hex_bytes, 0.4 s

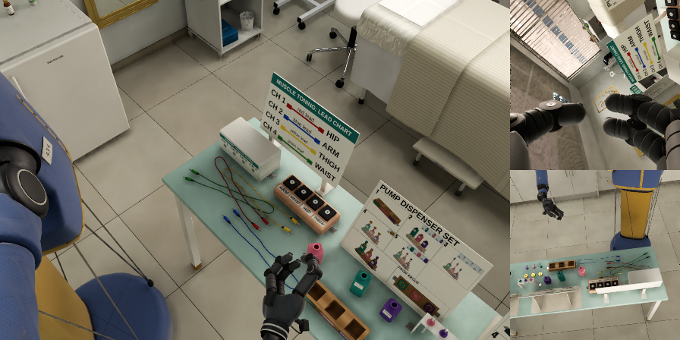R 112 1023 502, 34 3 94, -65 73 21, 21, tips 0 -23 159, 15 21 160, -15 20 160. Base. Camera 2337, 0 80 60, 100 0 0

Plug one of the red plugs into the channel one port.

ABDB47A6A79C90AE81DD8800800800800800800800800800800800800
